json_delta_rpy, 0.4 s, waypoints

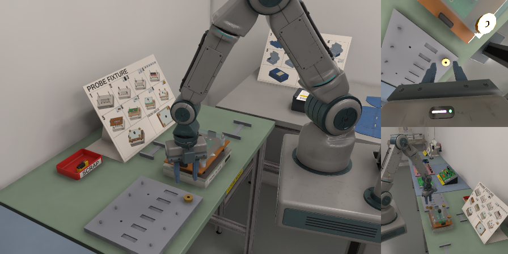R 435 115 94, 0 0 -100, -88 -48 0, 42. Base. Camera 204 920 725, 23 -84 -48, -97 -26 0

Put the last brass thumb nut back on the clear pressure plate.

{"arm": {"position": {"x": -8.8, "y": 13.7, "z": -35.3}, "rotation": {"roll": 0.0, "pitch": 0.0, "yaw": 34.7}}}
